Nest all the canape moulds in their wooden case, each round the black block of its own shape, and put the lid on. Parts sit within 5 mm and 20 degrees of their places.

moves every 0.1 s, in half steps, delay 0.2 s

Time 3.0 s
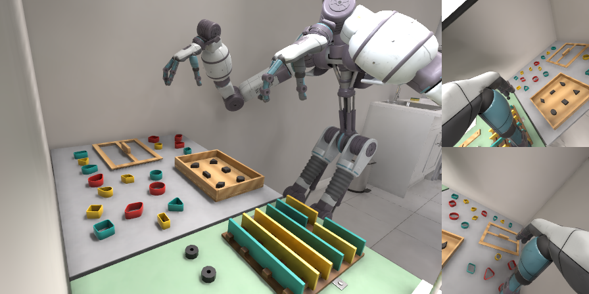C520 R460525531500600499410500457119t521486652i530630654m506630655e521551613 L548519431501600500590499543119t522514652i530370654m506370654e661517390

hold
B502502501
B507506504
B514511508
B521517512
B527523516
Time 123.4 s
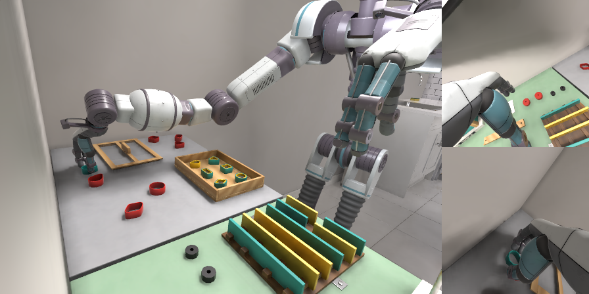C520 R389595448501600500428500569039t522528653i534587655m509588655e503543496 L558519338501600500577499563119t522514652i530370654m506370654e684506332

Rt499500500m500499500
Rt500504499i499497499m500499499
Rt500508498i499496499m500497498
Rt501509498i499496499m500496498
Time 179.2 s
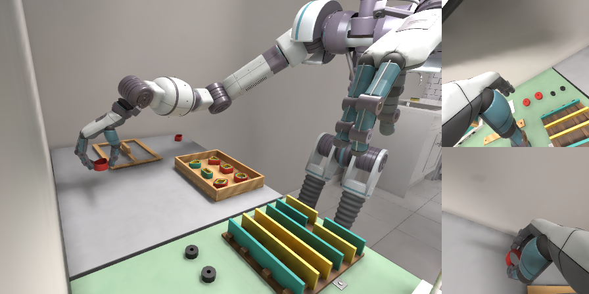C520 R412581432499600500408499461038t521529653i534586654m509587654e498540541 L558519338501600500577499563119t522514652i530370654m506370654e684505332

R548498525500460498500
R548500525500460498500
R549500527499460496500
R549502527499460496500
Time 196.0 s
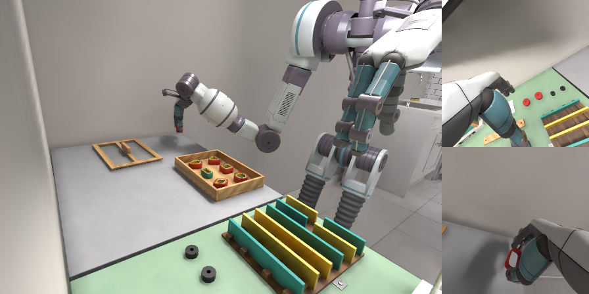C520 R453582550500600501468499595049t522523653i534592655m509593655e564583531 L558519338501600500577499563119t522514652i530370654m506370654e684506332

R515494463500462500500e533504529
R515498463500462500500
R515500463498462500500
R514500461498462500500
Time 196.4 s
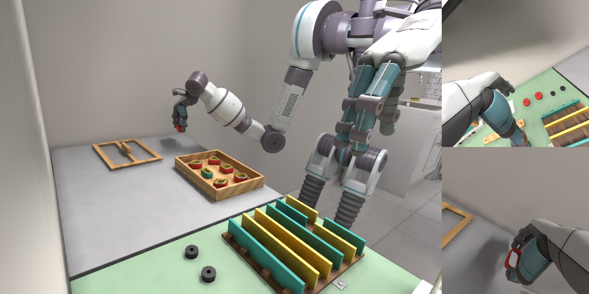C520 R457580542500600501443499582049t522523653i534592655m509593655e571584537 L558519338501600500577499563119t522514652i530370654m506370654e684506332

R514500461498462500500e527498542
R515500463498462500500e521490574
R515502465498462498500e519488572
R515500465498462498500e518490550
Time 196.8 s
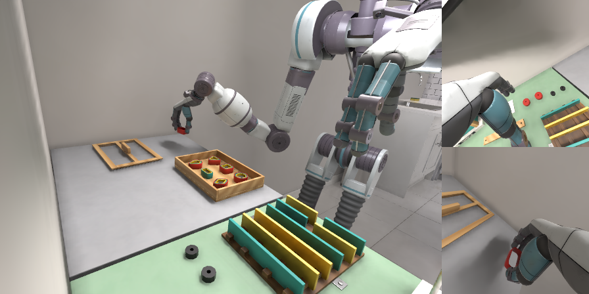C520 R460580533499600501422499562049t522523653i534592655m509592655e577584547 L558519338501600500577499563119t522514652i530370654m506370654e684506332

R515500463498462500500
R516500459498462500500
R516502459498462500500
R515500463498462500500
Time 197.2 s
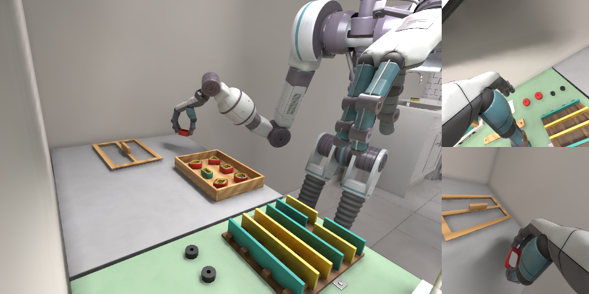C520 R463580526500600501407500538049t522523653i534592655m509592655e580582556 L558519338501600500577499563119t522514652i530370654m506370654e684505332

R513500466498462500500
R513500464498462498500
R514502461498462498500
R514500461498462500500
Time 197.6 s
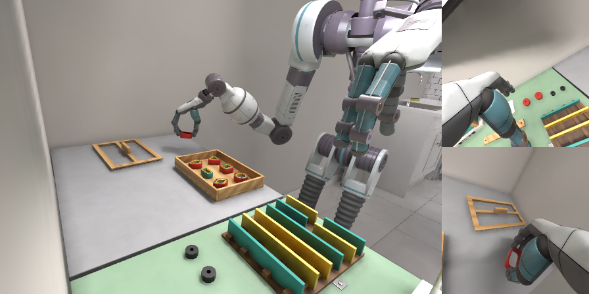C520 R467580517499600500401499510049t522523653i534592655m509592655e582580563 L558519338501600500577499563119t522514652i530370654m506370654e684505332

R515500463498462500500
R515500463498462500500
R513500464500462500500
R513500464500462498500
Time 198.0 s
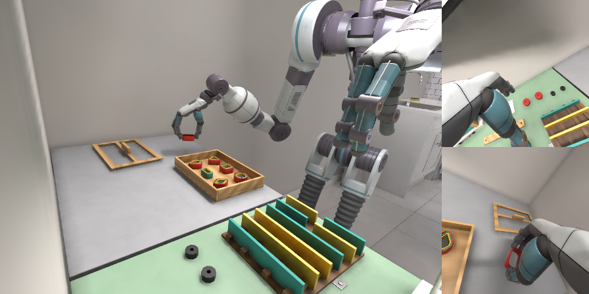C520 R470580510500600500401500485049t522523653i534592655m509592655e582578568 L558519338501600500577499563119t522514652i530370654m506370654e684505332

R513502464498462498500
R512502462498462498500
R514500461498462500500
R515498463498462500500
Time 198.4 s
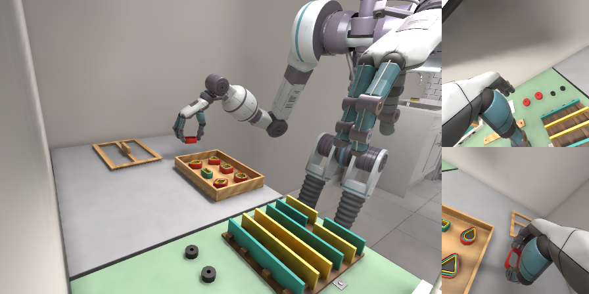C520 R474580501500600500411500455049t522523653i534592655m509592655e577574576 L558519338501600500577499563119t522514652i530370654m506370654e684505332

R515500463498462498500
R512500462500462498500
R512502462500464498500
R513502464498462498500
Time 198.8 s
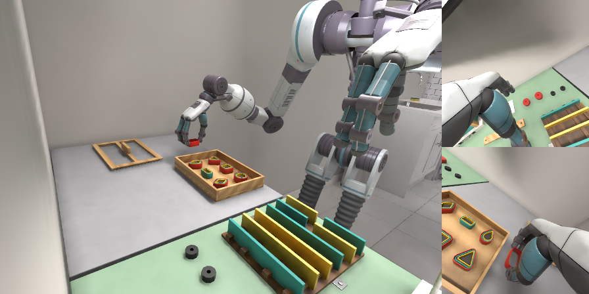C520 R477580494500600500425500434049t522523653i534592655m509592654e573571580 L558519338501600500577499563119t522514652i530370654m506370654e684505332

R513500464498462500500
R513498464498462500500
R512500462500462498500
R512500462500462498500e453488497
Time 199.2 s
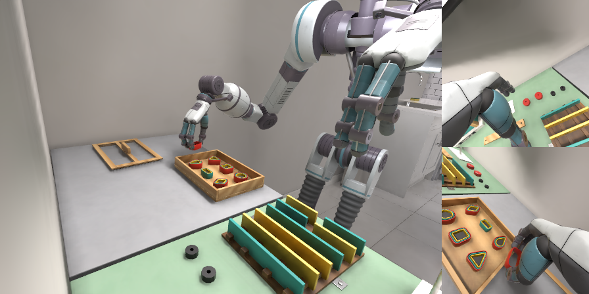C520 R480580485500600500446500416049t522523653i534592655m509592654e564567584 L558519338501600500577499563119t522514652i530370654m506370654e684505332

R512500462500462498500e456490493
R513500464498462498500e456488491
R512498462498462500500
R515502463500462500500
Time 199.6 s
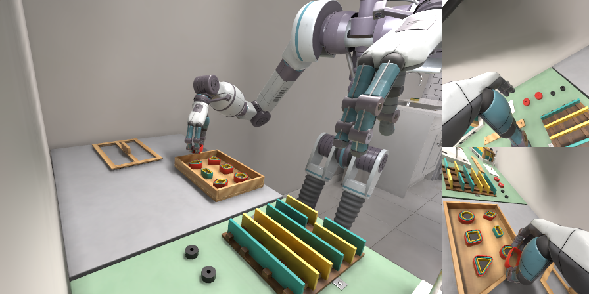C520 R483580477500600500472500404049t522523653i534592655m509592654e555564584 L558519338501600500577499563119t522514652i530370654m506370654e684506332

R514500461500462498500
R512500462500462498500
R514500461500462498500
R515500463500462498500e458498466
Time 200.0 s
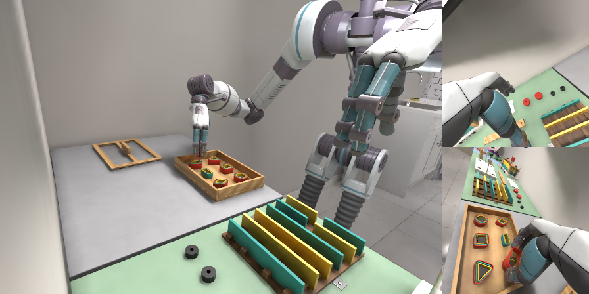C520 R487580468500600500504500400049t522523653i534592655m509592654e542561580 L558519338501600500577499563119t522514652i530370654m506370654e684505332

R515500463498464500500
R514502461498464500500
R514502461500462500500
R513506464500462498500
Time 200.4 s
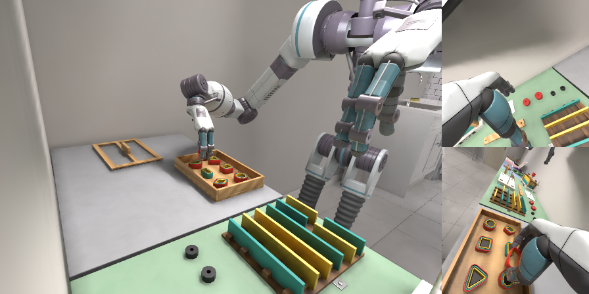C520 R490580461500600500529500404049t522523653i534592655m509592654e535560574 L558519338501600500577499563119t522514652i530370654m506370654e684506332

R511512466500464498500
R512514470500468500500
R507512483500480500500
R503510495
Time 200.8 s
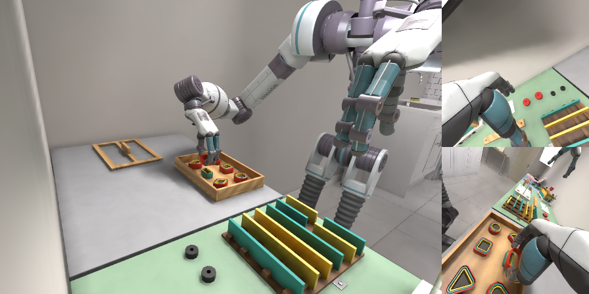C520 R493582452500600500557499418049t522523653i534592655m509592654e525559564 L558519338501600500577499563119t522514652i530370654m506370654e684505332

hold
R500502502500500500500
hold
hold
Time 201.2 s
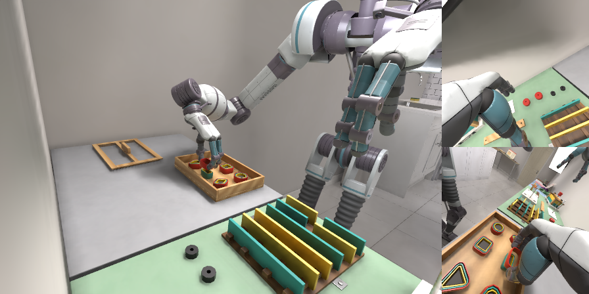C520 R494583451500600500561500421049t522523653i534592655m509592654e525559563 L558519338501600500577499563119t522514652i530370654m506370654e684505332

R500500498
hold
hold
R502508500498500500500
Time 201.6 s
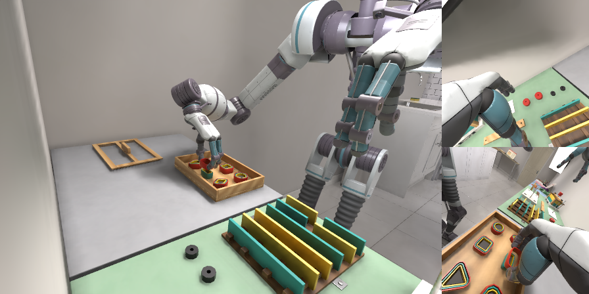C520 R494584451500600500561500421049t522523653i534592655m509592654e525559562 L558519338501600500577499563119t522514652i530370654m506370654e684505332

R506514497496500503500
R504516497
R502510498
R500510500e508508497
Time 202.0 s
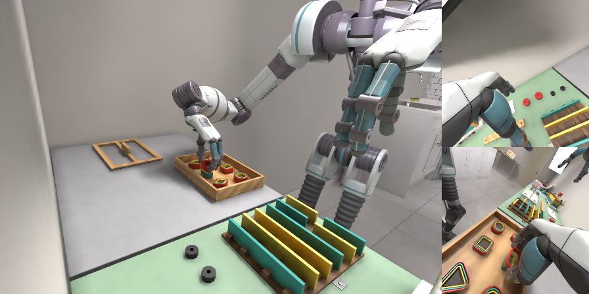C520 R494586450499600498561499421049t522523653i534592655m509592654e526560563 L558519338501600500577499563119t522514652i530370654m506370654e684505332

R500512500
R500516500
R500518500
R500520500
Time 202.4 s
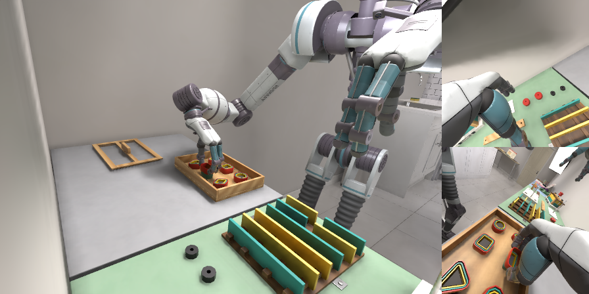C520 R494588450499600498561499421049t522523653i534592655m509592654e528561563 L558519338501600500577499563119t522514652i530370654m506370654e684506332

R500518500
R500512500
R500508500
R500504500
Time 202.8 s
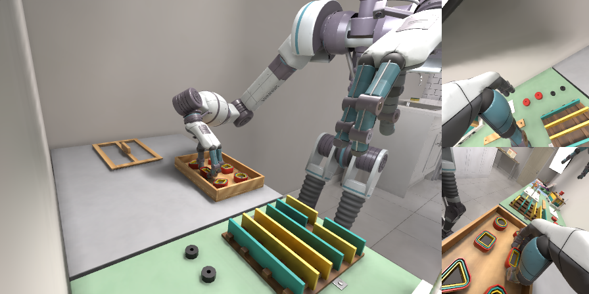C520 R494592450499600498561499421049t522523653i534592655m509592654e529562563 L558519338501600500577499563119t522514652i530370654m506370654e684506332

R500502500
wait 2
Rt500504500i500498500m500498500
Rt500501500i500499500m500499500
Rt500499500i500501500m500501500
Ri500501500
Rt500499500i500502500m500502500
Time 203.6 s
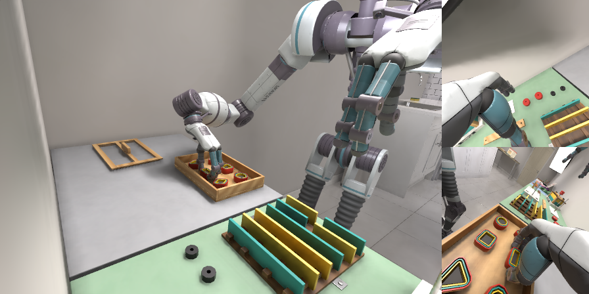C520 R494593450499600498561499421052t522522653i534594655m509594655e529562563 L558519338501600500577499563119t522514652i530370654m506370654e684506332

Rt500499500
Rt500496500i500504500m500504500
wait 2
Rt500499500
R500490500
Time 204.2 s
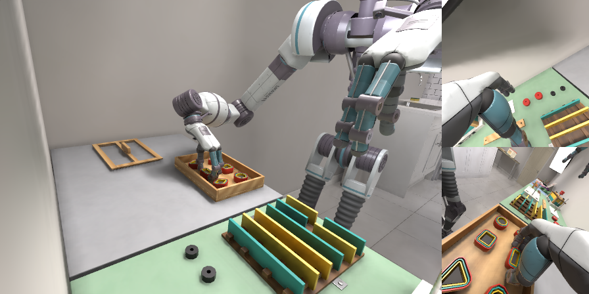C520 R494593450499600498561499421059t522518653i534597655m509598655e529562563 L558519338501600500577499563119t522514652i530370654m506370654e684506332

R500470500i499500500
R491452505500508500500t500505500i499496500m500496500
R476442514500518500500t500508500i500493500m500493500
R455452525500528498500t500511500i500490500m500490500
R436470534500534498500t500511500i500489500m500489500e503492522
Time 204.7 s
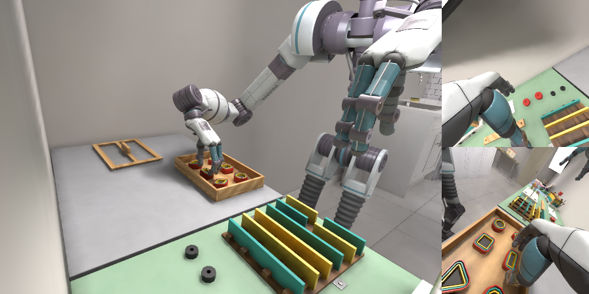C520 R493587450499600498560499420058t522518653i534597655m509597655e527561563 L558519338501600500577499563119t522514652i530370654m506370654e684506332

R425488542500536500500t500502499i500498499m500498499e510494523
R423496542500538500500t500498500i500499500m500499500
R423500542500538500500t499500500i500498500m500498500
R423502542500538500500t500503500m500496500
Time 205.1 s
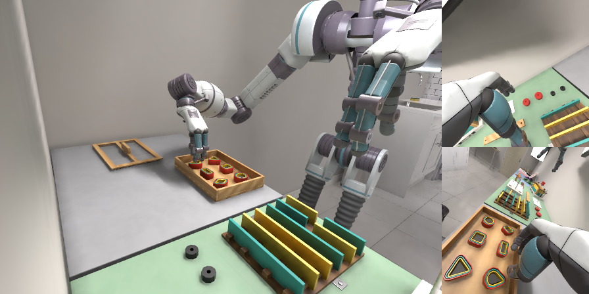C520 R479579458499600498536498407037t522529653i534586654m509587654e528558569 L558519338500600500577499563119t522514652i530370654m506370654e684505332

R423500540500536502500t500505500
R423502542500536502500e505500509
R422500542500538502500t500506499i500497499m500497499
R423500542500538502500t500501500i500499500m500499500
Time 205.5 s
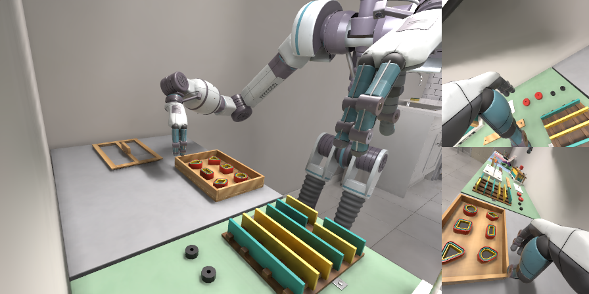C520 R464579466500600498512498401033t522530653i534584655m509584654e528557572 L558519338500600500577499563119t522514652i530370654m506370654e684505332

R421498540500538502500t500502500i500499500m500499500
R423502540500538500500t500498501i500501501m500501501
R423500540500538500500t500499500i500501500
R423500542502538502500e495500493
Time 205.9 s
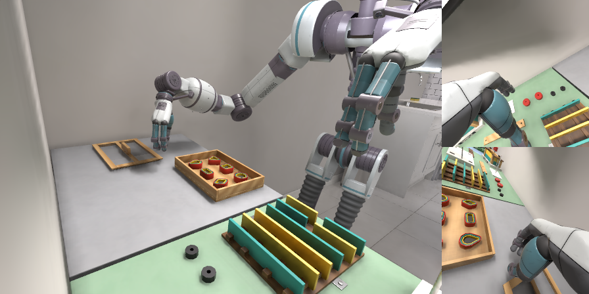C520 R446579476500600498481498402028t522534653i534582654m509583654e528556573 L558519338500600500577499563119t522514652i530370654m506370654e684506332

R422500542502538502500
R421502540500536502500
R421500540500536502500
R423500540502538502500
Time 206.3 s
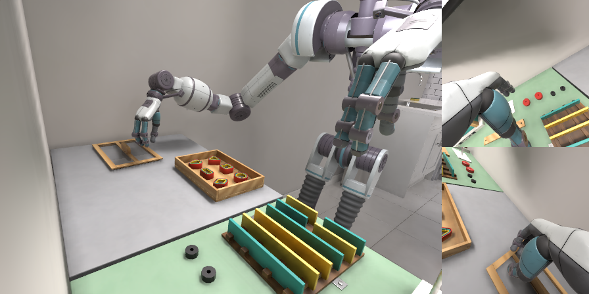C520 R429580485500600499455499411030t522533653i534583654m509583655e526556571 L558519338501600500577499563119t522514652i530370654m506370654e684506332

R423502542502538502500
R423504540502538502500
R436512534502532502500
R459522521500520502500
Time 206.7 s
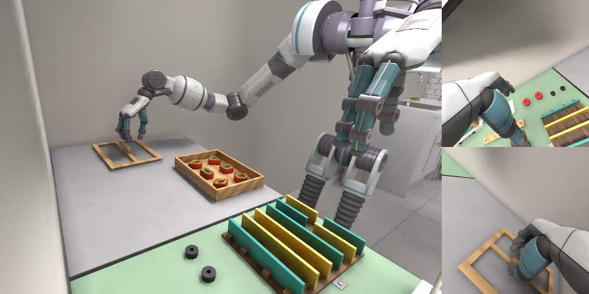C520 R412580494500600499432500427030t522533653i534583654m509583655e522554568 L558519338501600500577499563119t522514652i530370654m506370654e684506332

R481526509500510502500
R494514501
hold
hold
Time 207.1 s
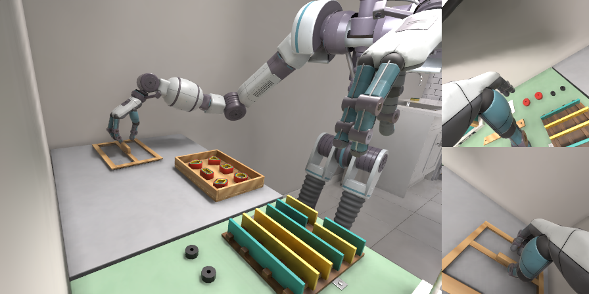C520 R404584498500600499423500437030t522533653i534583654m509583655e521554566 L558519338501600500577499563119t522514652i530370654m506370654e684506332

hold
hold
hold
R502514498502502500500e505508491
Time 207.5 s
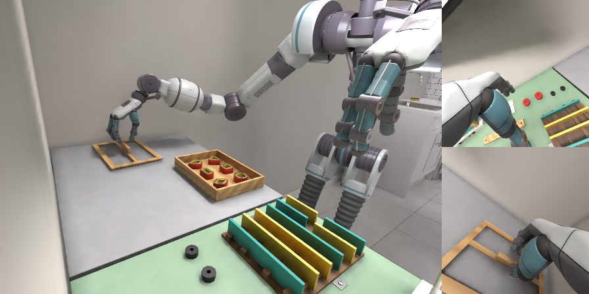C520 R404584498500600499423499436030t522533653i534583654m509583655e521555566 L558519338501600500577499563119t522514652i530370654m506370654e684506332

R502526498t500501500i500499500m500498500
R502532498t500504500i500496500m500494500
R500528500
R500526500t500504500i500496500m500494499
